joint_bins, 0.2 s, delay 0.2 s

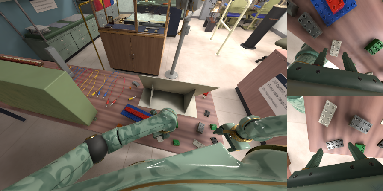R joints -1 105 -64 129 50 -35 -14, 151 -453 50, 0 0 -100, 99 -13 0, 81. L joints 40 -14 -81 83 77 -126 -45, 259 -144 44, -1 1 -100, 8 -100 -1, 49. Torso joints 384. Base. Camera 123 -17 614, 60 -14 -79, -23 -97 0

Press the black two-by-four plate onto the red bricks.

128 127 129 127 129 128 127 188 128 128 128 127 128 129 127 114 128 128 128 128
